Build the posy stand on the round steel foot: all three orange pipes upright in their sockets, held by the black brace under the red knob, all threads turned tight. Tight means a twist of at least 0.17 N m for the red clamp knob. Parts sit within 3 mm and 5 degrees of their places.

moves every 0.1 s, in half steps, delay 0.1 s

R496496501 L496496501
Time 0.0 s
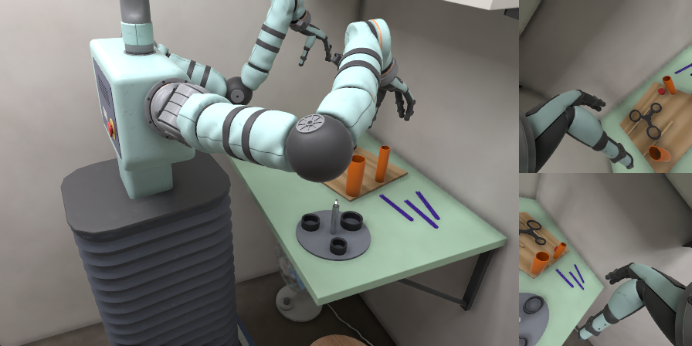C532 R569589448500600500588500547080t513490603i518589604m503590605e520563370 L542587549500600500412500453081t513510603i518411604m503411605e483604530

B500500497
B498500491
B497499482
B495498473
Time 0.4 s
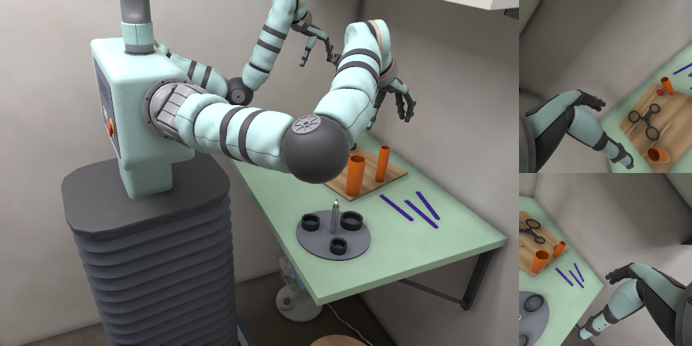C532 R568589444499600500590501544080t513490603i518589604m503590605e517563367 L544587545500600500410500456081t513510603i518411604m503411605e484604528

B494498464
B492498456
B491498448
R497496502 B490498441
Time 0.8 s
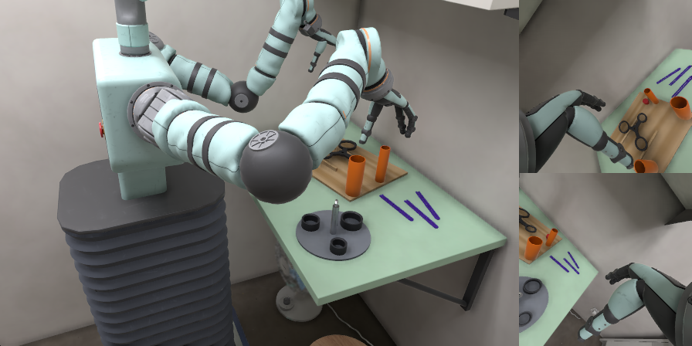C532 R560589423499600500595500532080t513490603i518589604m503590605e499563354 L550587527500600500405500468081t513510603i518411604m503411605e489604518

B489498436
L497498502 B488498431
B487497426
B486497423
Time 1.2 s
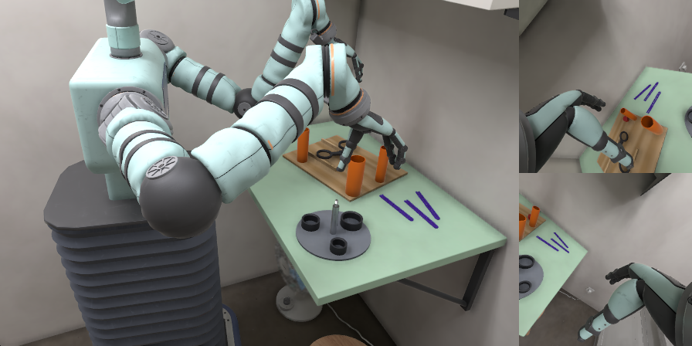C532 R543589394499600500599500511080t513490603i518589604m503590605e469563339 L555587497500600500401500489081t513510603i518411604m503411605e493604502

B486497421
B486497420
B486497420
B486497422
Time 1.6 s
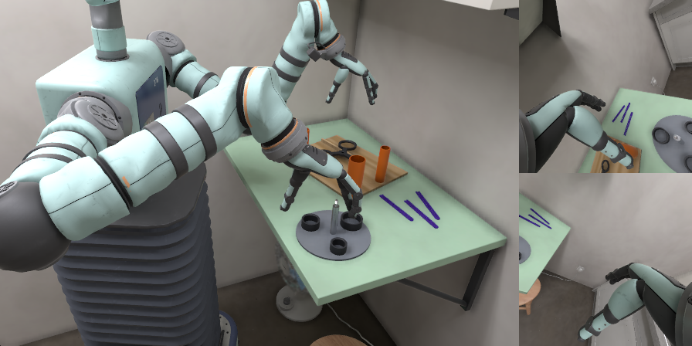C532 R515589365500600501599500487080t513490603i518589604m503590605e431563330 L552587462500600500401500513081t513510603i518411604m503411605e494604482

B486497424
B487497427
B488498431
B489498437
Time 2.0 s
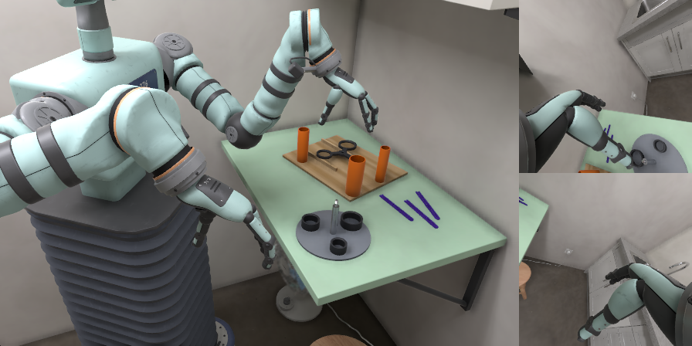C532 R484589345500600501594500465080t513490603i518589604m503590605e394563330 L542587431500600500406500535081t513510603i518411604m503411605e490604464

B490498443
B491498449
B493498456
B494498465
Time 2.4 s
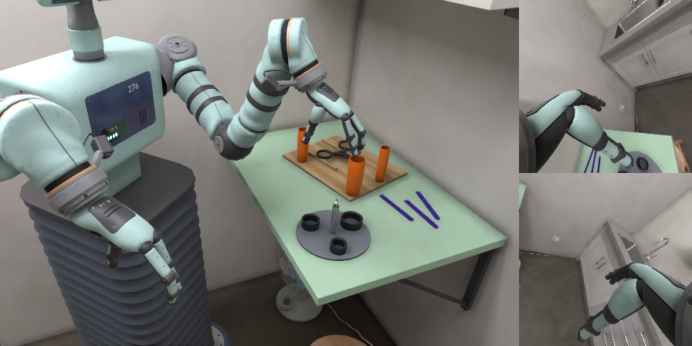C532 R460589335500600501587500450080t513490603i518589604m503590605e369563335 L531587412500600500413500550081t513510603i518411604m503411605e485604452

B495499474
B497500483
B499500492
hold
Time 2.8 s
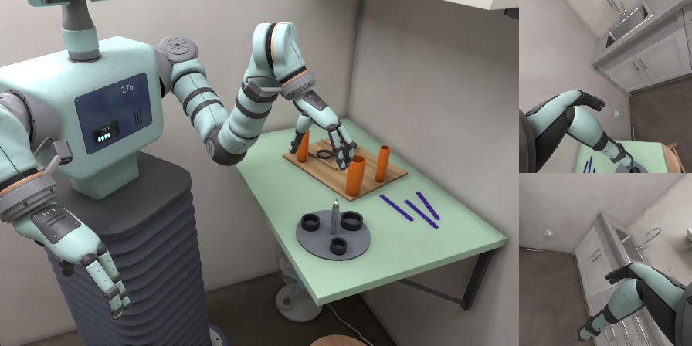C532 R451589333500600501584500445080t513490603i518589604m503590605e360563338 L527587405500600500416500555081t513510603i518411604m503411605e483604448

hold
hold
hold
hold
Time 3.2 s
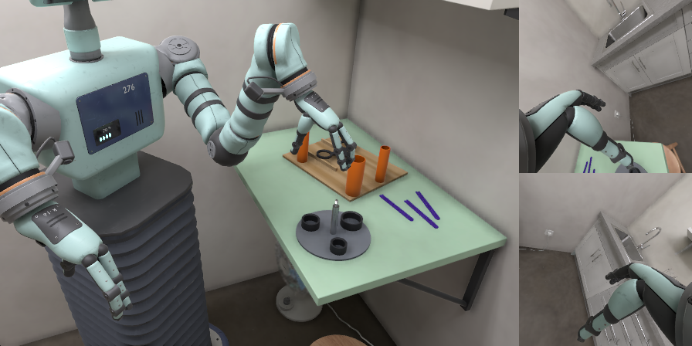C532 R452589333500600501584500445080t513490603i518589604m503590605e360563338 L527587405500600500416500555081t513510603i518411604m503411605e482604448

hold
hold
hold
hold
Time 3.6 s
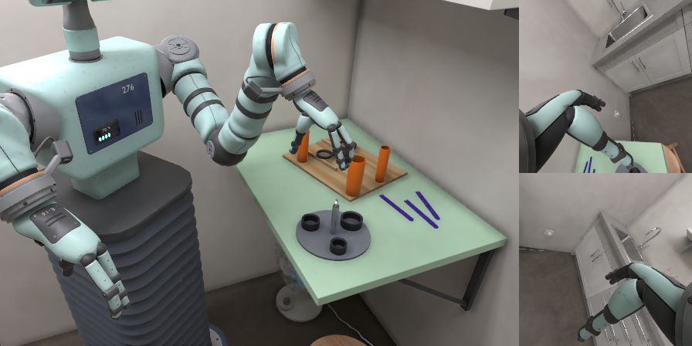C532 R452589333500600501584500445080t513490603i518589604m503590605e360563338 L527587405500600500416500555081t513510603i518411604m503411605e482604448

hold
Li501500500m501500500
Li502500500
Lm502500500
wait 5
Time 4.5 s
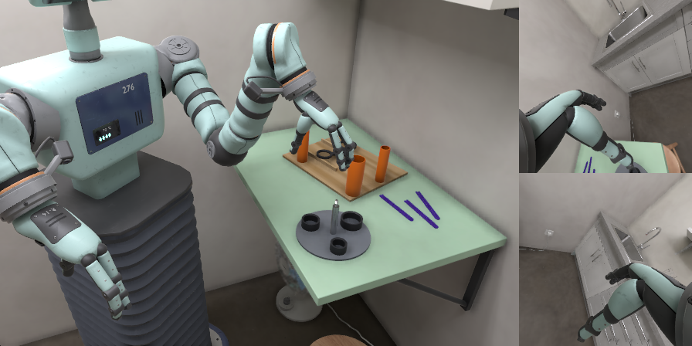C532 R452589333500600501584500445080t513490603i518589604m503590605e360563338 L527587405500600500416500555081t513510603i520411604m506411605e482604448

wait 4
L507506522t500497501i500507501m500504500
L517518545500498500500t500491501i500508501m500509500
L528528567500494500500t500492501m500505500
L534534582500490500500i500504500m500505500
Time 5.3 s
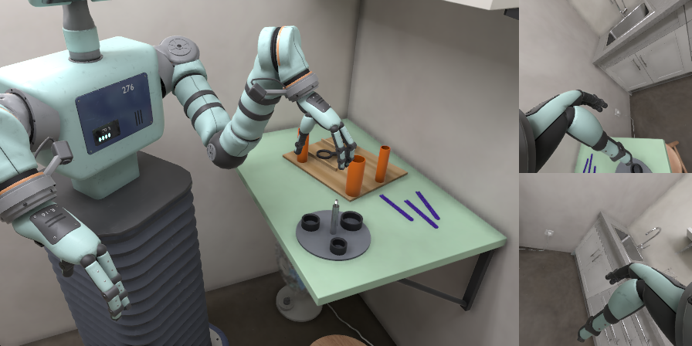C532 R451589333500600501584500445080t513490603i518589604m503590605e360563338 L531591413500600500415500553073t513503605i520419605m505417605e483609451

L536538588500486500500t500496501
L536540591500484500500t500482501i500510501m500510500
L536540591500484500500t500498500i500501500m500501500
L536540588501486502500t500487500i500507501m500506500
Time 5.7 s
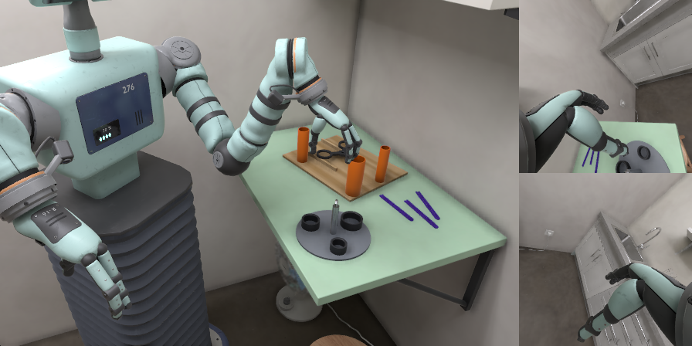C532 R452589333500600501584500445080t513490603i518589604m503590605e360563338 L539601433500600499410500543056t513492606i520425606m505423605e484619459

L536540588501486502500t500508499i500495499m500497500e529540566
L537540589502484499500e534542582
L539542591502484499500m500497500e528540584
L537540589500484500500i500498500e523534583
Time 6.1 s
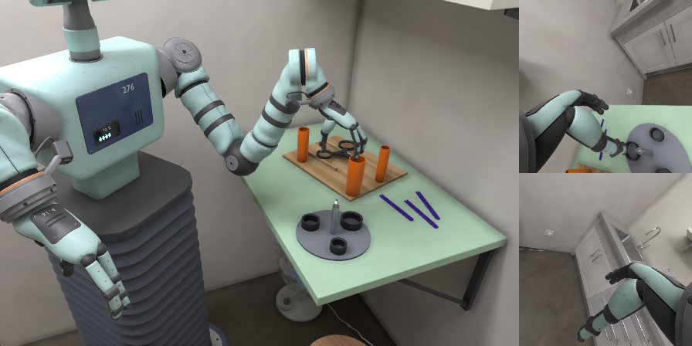C532 R452589333500600501584500445080t513490603i518589604m503590605e360563338 L546609449500600500406500534064t513498605i520422605m505421605e489625471

L536540588500484500500e518530587
L536540588500486500500e514526592
L535540589500486500500e511524594
L536540591500484500500e507520592
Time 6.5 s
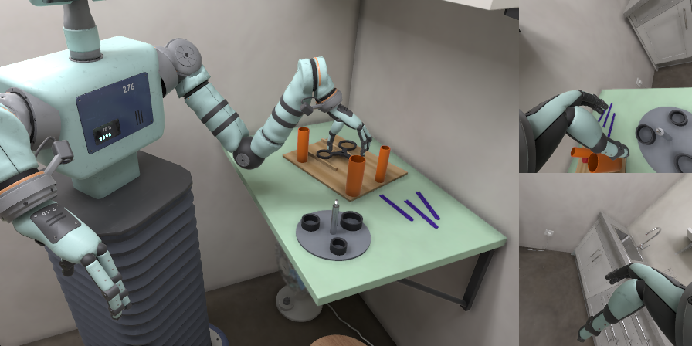C532 R452589333500600501584500445080t513490603i518589604m503590605e360563338 L556620471500600500402500521067t513500605i520420605m505421605e493634495

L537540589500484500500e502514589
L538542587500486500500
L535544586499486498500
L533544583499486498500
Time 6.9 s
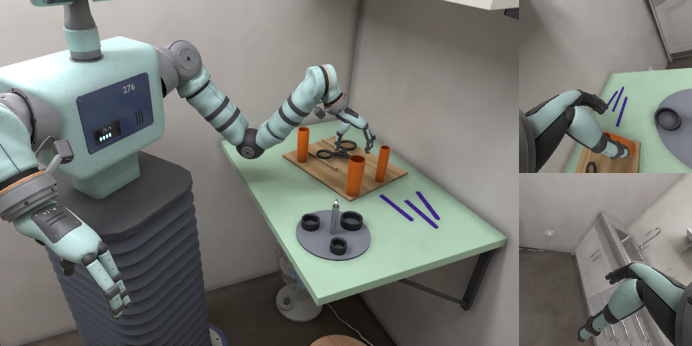C532 R452589333500600501584500445080t513490603i518589604m503590605e360563338 L564630490500600500401500510067t513500605i520421605m505421605e493636514

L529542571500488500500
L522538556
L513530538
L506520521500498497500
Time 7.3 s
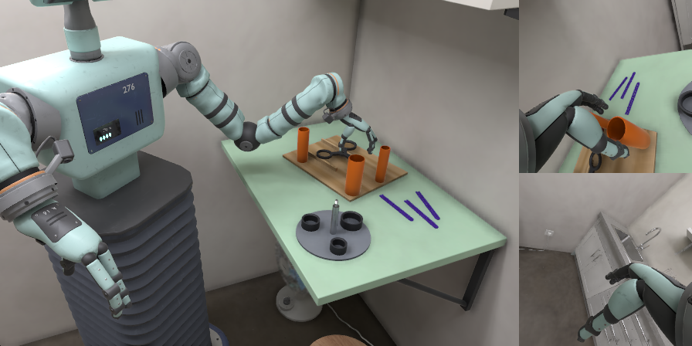C532 R452589333500600501584500445080t513490603i518589604m503590605e360563338 L570639503499600500400499505067t513500605i520421605m505421605e490637524

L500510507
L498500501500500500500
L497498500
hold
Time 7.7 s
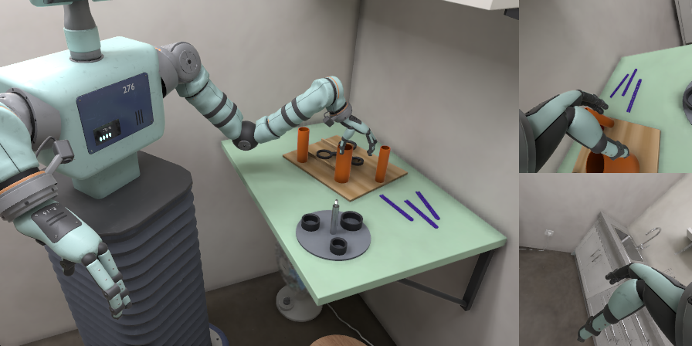C532 R452589333500600501584500445080t513490603i518589604m503590605e360563338 L570640504500600500400500504067t513500605i520421605m505421605e489637525

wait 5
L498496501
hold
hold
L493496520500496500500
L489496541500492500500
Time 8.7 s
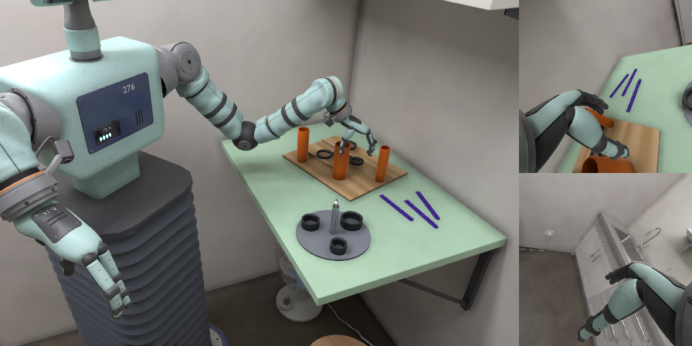C532 R452589333500600501584500445080t513490603i518589604m503590605e360563338 L570640504500600500400500504067t513500605i520421605m505421605e489637525

L485496559500488500500
L480496570500484500500
L481496567500484500500
L485496556500486500500
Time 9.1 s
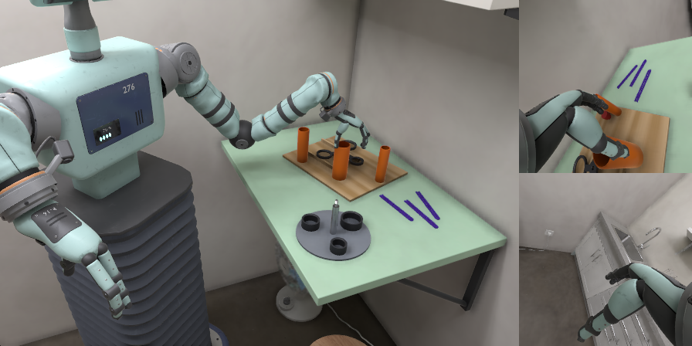C532 R452589333500600501584500445080t513490603i518589604m503590605e360563338 L566640517500600500400500494067t513500605i520421605m505421605e485639531

L490498540
L494498525500496500500
L496496511
L498496504
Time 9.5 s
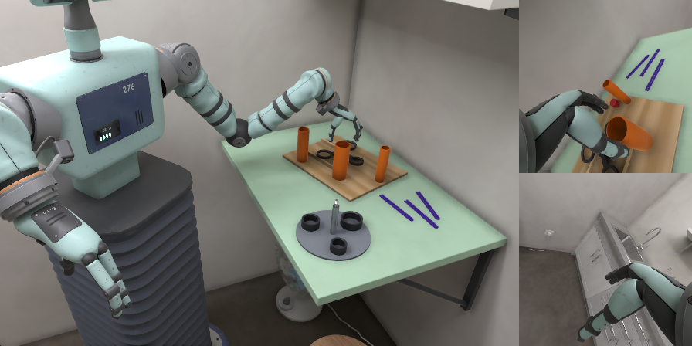C532 R452589333500600501584500445080t513490603i518589604m503590605e360563338 L565640525500600499401500488067t513500605i520421605m505421605e483639533

hold
L497498502
hold
hold
hold
